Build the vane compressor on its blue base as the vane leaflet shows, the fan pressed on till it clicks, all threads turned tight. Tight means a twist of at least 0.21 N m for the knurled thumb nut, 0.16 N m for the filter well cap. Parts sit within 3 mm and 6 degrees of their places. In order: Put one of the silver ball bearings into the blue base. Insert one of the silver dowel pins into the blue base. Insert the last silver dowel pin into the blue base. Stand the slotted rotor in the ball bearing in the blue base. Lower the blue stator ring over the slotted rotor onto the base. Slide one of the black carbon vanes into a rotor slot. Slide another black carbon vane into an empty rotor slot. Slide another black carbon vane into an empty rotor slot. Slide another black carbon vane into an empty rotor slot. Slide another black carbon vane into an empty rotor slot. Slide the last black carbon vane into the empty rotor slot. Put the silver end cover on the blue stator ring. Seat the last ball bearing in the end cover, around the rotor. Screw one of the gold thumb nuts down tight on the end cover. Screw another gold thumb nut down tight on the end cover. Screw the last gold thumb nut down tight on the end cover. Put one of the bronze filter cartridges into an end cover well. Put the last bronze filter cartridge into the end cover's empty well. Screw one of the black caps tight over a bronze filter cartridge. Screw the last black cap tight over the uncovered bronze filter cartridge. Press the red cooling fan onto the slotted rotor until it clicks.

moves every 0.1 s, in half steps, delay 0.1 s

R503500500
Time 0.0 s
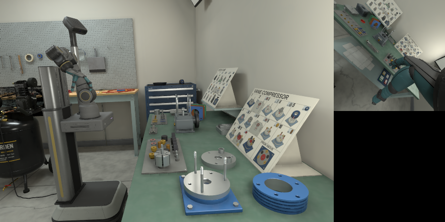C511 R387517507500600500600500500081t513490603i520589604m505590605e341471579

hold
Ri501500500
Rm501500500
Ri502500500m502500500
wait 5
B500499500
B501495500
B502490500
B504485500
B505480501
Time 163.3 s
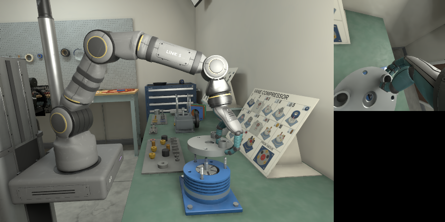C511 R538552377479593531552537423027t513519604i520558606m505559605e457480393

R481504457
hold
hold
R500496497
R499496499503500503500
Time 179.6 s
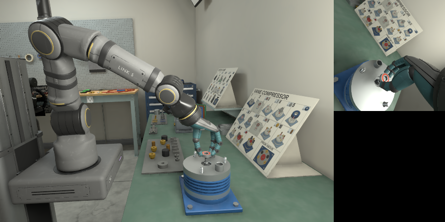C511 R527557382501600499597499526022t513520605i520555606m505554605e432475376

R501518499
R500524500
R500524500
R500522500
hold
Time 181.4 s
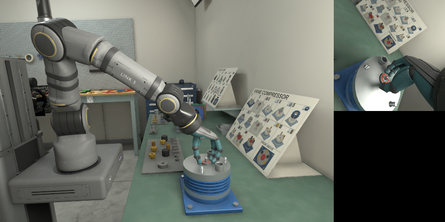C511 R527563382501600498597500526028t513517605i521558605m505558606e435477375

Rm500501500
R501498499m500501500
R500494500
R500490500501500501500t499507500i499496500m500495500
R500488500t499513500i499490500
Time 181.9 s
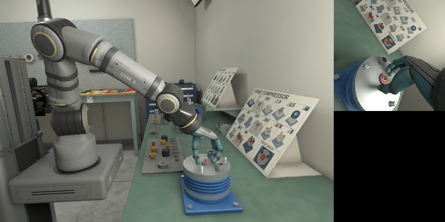C511 R527563382501600498597500526034t514514604i521562605m505560605e434477375

R500490500i500494500m500495500
Rt500505500i500495500m500495500
R500500500t500504500i500497500
R500506500t500503499i500497499m500497499
R500512500t500501500i500498500m500499500
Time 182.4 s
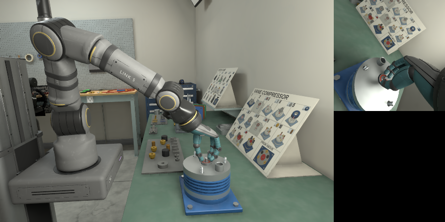C511 R527561382500600499597500526014t513525605i520553605m505552606e434476375

R500514500t500501500
R500514500501500501500
R500512500t500502500
Rt499500500
hold
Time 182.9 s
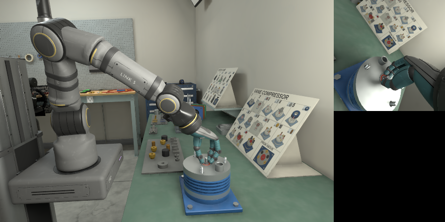C511 R527563382500600500597500526012t513527605i520552605m505551606e435477375

hold
R501478499
R502454507500498500500t500498500i500503500m500503500
R508446541500484500500t500492500i500508500m500509500
R515460580500470500500t500487500i500513500m500513500
R521480614500458500500
R524492628501454499500i500506500
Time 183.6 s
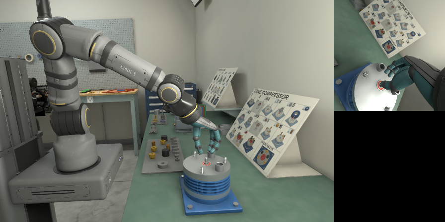C511 R527556387500600499595500533025t512521605i520558605m505559606e433475377

R523498632501452499500i500502500
R523500632500450500500
R517500633500450500500
R512500633500448500500
R502500632503448500500
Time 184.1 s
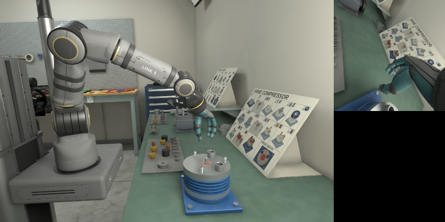C511 R532555414500600499578501563038t512514604i520564605m505565606e444479377

R491500632503446500500
R476500629501446499500
R458500626500444500500
R439498616500446500500e534520510
R422498605501446501500
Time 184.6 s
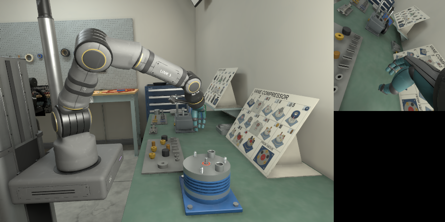C511 R529555441500600499548500587038t512514604i520564605m505565606e455484379

R408498591503450500500
R394500579503452500500
R386500568500456500500
R380500560500458500500
R378498555500460500500
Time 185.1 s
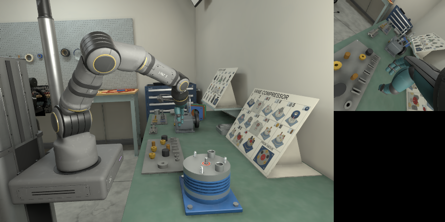C511 R510555461501600500514500599038t512514604i520564605m505565606e458485380

R380502554501460501500
R387512550501464501500
R401530544500468503500
R431558529500478503500
R464580515
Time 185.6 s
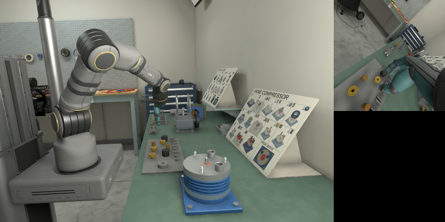C511 R486557472501600500487500599038t512514604i520564605m505565606e457484382

R487586505
R497576500500498500500
R499550499
hold
R501506499
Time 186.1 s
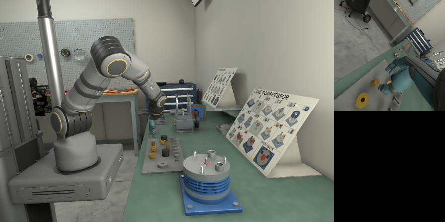C511 R481572474500600500481500598038t512514604i520564605m505565606e464488385

hold
hold
hold
B500499500
B500491500
B500476501
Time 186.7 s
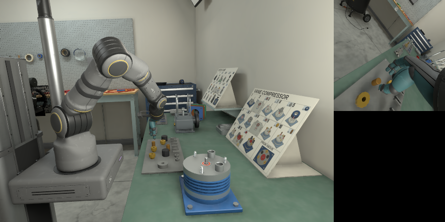C511 R481574474500600500481500598038t512514604i520564605m505565606e464488385

B500460501
B499448501
B499444502
B500447502
B500458501
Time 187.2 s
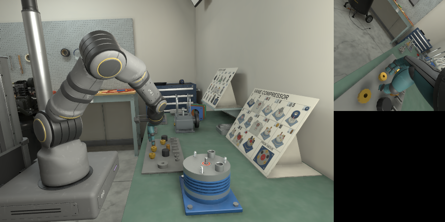C511 R481573454500600500481500598038t512514604i520564605m505565606e464488365

B500473501
hold
hold
hold
hold
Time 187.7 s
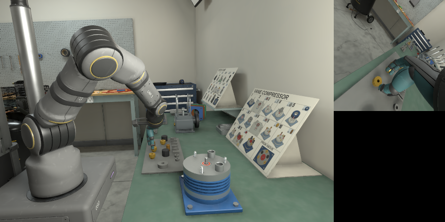C511 R481574443500600500481500598038t512514604i520564605m505565606e465488354

hold
R501494499500492500500
R500490500500482500500
R500498500500464500500
R499514499500454500500
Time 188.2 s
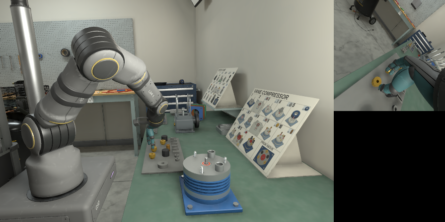C511 R481573443500600500475500597038t512514604i520564605m505565606e465489353

R500528500500460500500
R500534500500476500500
R500526500
hold
hold
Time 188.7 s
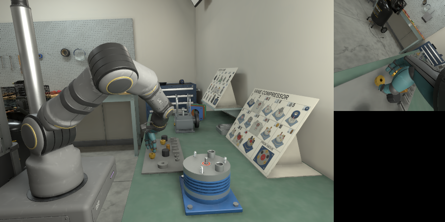C511 R481578443500600500456500590038t512514604i520564605m505565606e472496354

hold
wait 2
R500512497
R501524496501500501500
R501534496
R503532497
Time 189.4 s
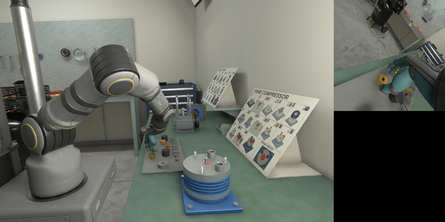C511 R481580443500600500456500590038t512514604i520564605m505565606e473497354

R500522497
hold
hold
hold
Rt501504500i500497500m500497500
Rt501506500i500495500m500494500
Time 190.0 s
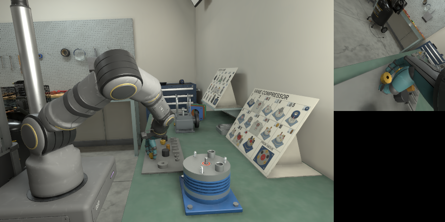C511 R481584442500600500456500590038t512514604i520564605m505565606e475500355

Ri500495500
Rt500505500i500495500m500494500
Rt500504500i500495500m500494500
Rt500504500i500494500m500494500
Rt500499500i500494500m500499500
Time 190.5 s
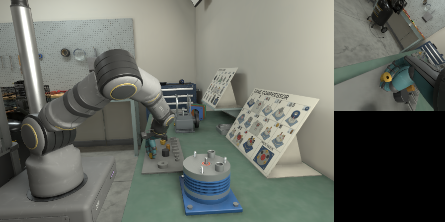C511 R481584442500600500456500590025t513520605i520558605m505557606e475500355

Rt500501500i500499500m500498499
Rt500508498i499497499m500496498
Rt501515496i499496498m500493497
Rt501514497m500494498
Ri499495498m500494498
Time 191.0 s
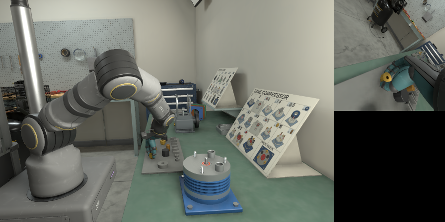C511 R481584442500600500456500590022t513521604i520555605m505555605e475500355

Ri499494499m500493498
hold
Rt501513497
Ri499493498
Rt501514496
R501486499m500492497
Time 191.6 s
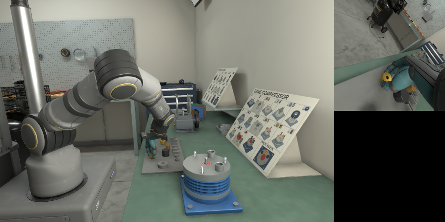C511 R481584442500600500456500590021t513522605i520555606m505555606e475500355

R501462499
R507428493
R515398484500498500500
R530384468500496500500t501515496
R547388451500494500500t501517495i499492498m500491497
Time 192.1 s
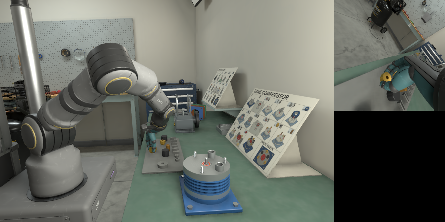C511 R482577442500600500456500590021t513522604i520555605m505555606e471496352

R563402433500492500500
R580422419500492500500
R588442410500490503500
R595460403499490501500
R598476400499488501500
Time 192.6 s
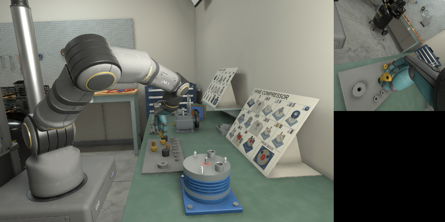C511 R495555428500600500451500587021t513522604i520555606m506555606e466494344

R599486398500488500500
R601494397500488500500
R601498397500488500500
R601502397497490500500
R601502397497490500500
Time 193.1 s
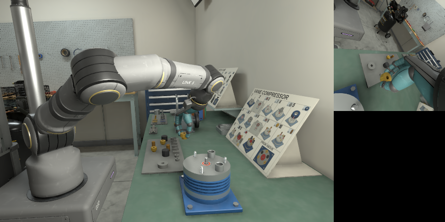C511 R515552408500600501444499583021t513522604i520555606m506555606e469501342

R601502397499488499500
R601502397499488499500
R585510410499490499500
R563524433497492500500
R537528458
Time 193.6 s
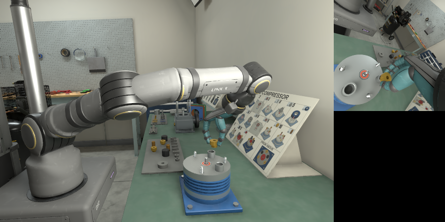C511 R536552387500600501438499578021t513522604i520555606m506555606e479511350

R519522480
hold
hold
hold
hold
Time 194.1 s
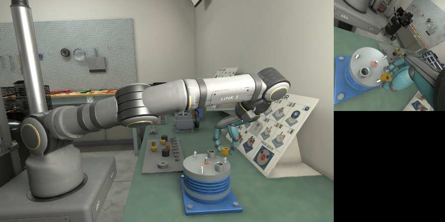C511 R541556382500600500436500577021t513522604i520555606m506555606e483517357

R500504500503500500500
R499510499
R499514499504502498500
R499516499
R500518500
R500520500
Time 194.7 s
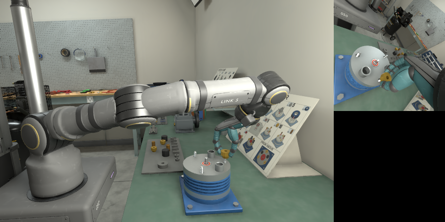C511 R541557382500600501436499577021t513522604i520555606m506555606e482517355

R501516499
hold
hold
R501502499500546500500
R501500499500592500500t502515496e436456393
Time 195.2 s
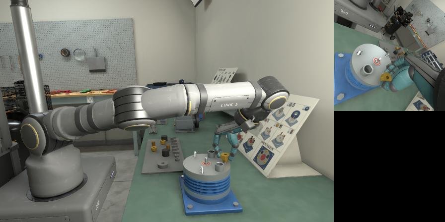C511 R541560382500600502437499577021t513522604i520555606m506555606e482518354

R500500497500634500500
R500500497501648501500t501514496i499492497
R499500499501654501500i499493498m499492497
R499502499503656500500
R499502499501656499500
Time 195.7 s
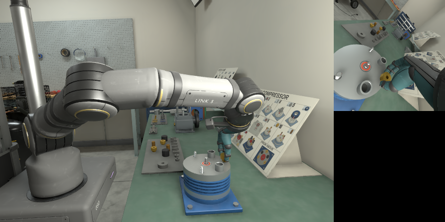C511 R541560382501600500514500599021t514522604i521555605m506555606e465504334

R497504500500654500500
R499504499500636500500
R499504499501616499500
R500504497501598499500e474442638
R500502497501592499500
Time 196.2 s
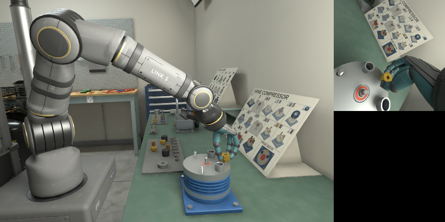C511 R541561382500600499589500546021t513522604i521555605m505555605e450478353

R500502497500590500500
R499500499499590499500
R500500497499594499500
R500500497497612500500
R501502499497632500500e549528553
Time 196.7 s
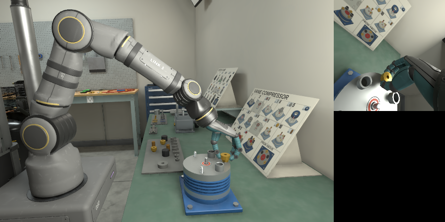C511 R541561382500600500597500476021t513522604i521555605m505556606e448474374

R501502499496648499500
R500502497496654499500
R500502497497654500500
R500502497499654501500
R500502500499654501500
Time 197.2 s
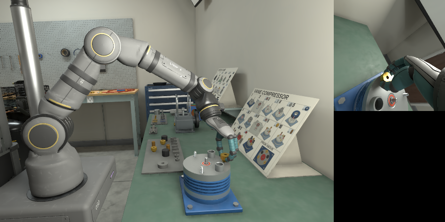C511 R541560382500600499542499409021t513522604i521555605m505555606e461483385

R500502500499648501500
R500502500497610503500
R497502500500568503500t502511498i499496499m500495498
R499502499500532503500t501503499i500498499m500498499
Rt500499500i500501500m500501500
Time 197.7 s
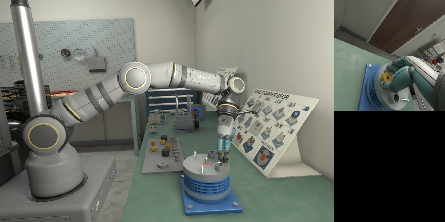C511 R541561382499600499445499417021t512521604i521554605m505555606e478504388

R500502500499500501500t500499500i500501500
R500500500500482500500t500498500i500502500m500502500
R500500500500438500500t500498500i500503500m500502500
R500498500501394499500t500494500i500507500m500507500e432396496
R497498500501360499500t501496500
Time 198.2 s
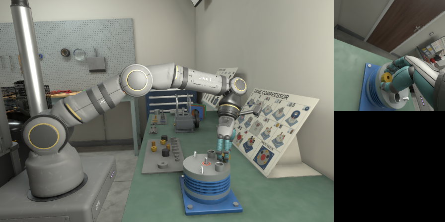C511 R541561382499600499449499414026t512519604i521557605m505558606e477503389

R497496500501348499500t501498500i499505500
R497498500500342500500
R499498501500342500500m500500499
R497498500501342499500
R497498500501346499500
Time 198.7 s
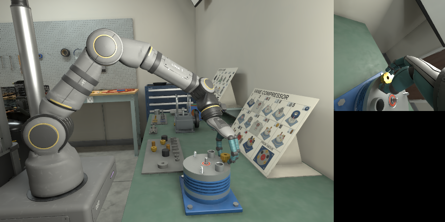C511 R541561382499600499539499408036t513515604i520563605m505564606e458480383

R497498500501364499500
R499498499501384499500
R501498499501398499500
R504498496501404499500
R504498496503406500500
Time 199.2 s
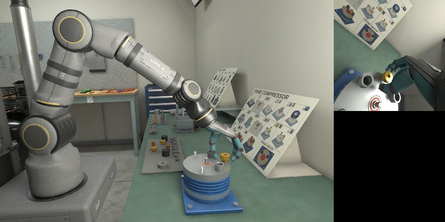C511 R540561382499600499599500483035t513515604i520563605m505563605e448473372

R504496496503406500500e519542361
R504494498506396500500
R506490497506378500500
R506488497506360500500
R506490494504350498500
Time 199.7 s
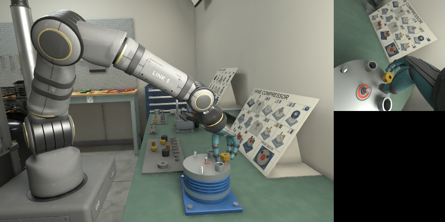C511 R540562383499600498586502551035t513515604i520563605m505563605e452483345

R504494493503344500500
R503498494501344501500
R501502496503346503500t500505500i500495500m500496500
R500504497502350504500
R497504497502368504500i500495500m500496500
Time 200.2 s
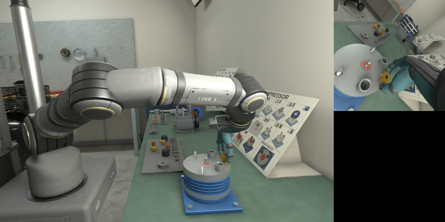C511 R541560382502600499485501599034t513516604i520563605m505563605e472508339

R496502499499410504500t500504500i500495500m500496500
Rt500503500i500499500m500496500
Rt500503500m500496500
Rt500499500m500496500
Rt500504499i500496499m500499499
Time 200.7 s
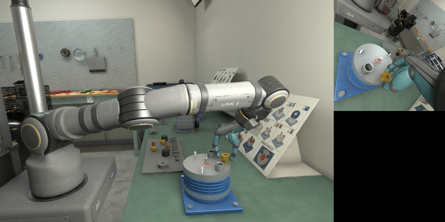C511 R541561382500600500432500573024t513521604i520558606m505557605e484519358

Rt501509498i500494499m500497499
R500500497500532500500t501507499i500495499m500499499
R500498497500576500500m500498499
R499498499500618500500t501508498i499496499m500497499e420438366
R499498499501642499500t501509498i499495499m500496499
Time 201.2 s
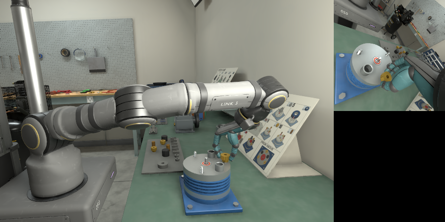C511 R541561382500600499443501582022t513522604i521557605m505557605e481516352

R497498500503654500500t502510498i499493499m500495499
R497498500503658500500t502511497i499493498m500494498
R497500500503658500500t502512497
R499502501503658500500t502514496i498492498m500493498
R497502500501646499500
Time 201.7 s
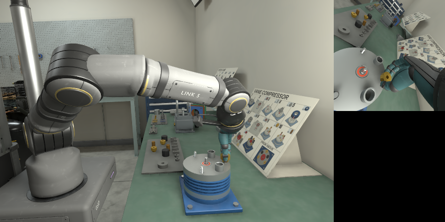C511 R541561382499600498543502590021t512522604i521556605m505556605e460496335

R499502499501628499500m500494498
R499502499501610499500
R500502497501600499500
R499500499501598499500
R500498500500596500500t504513496
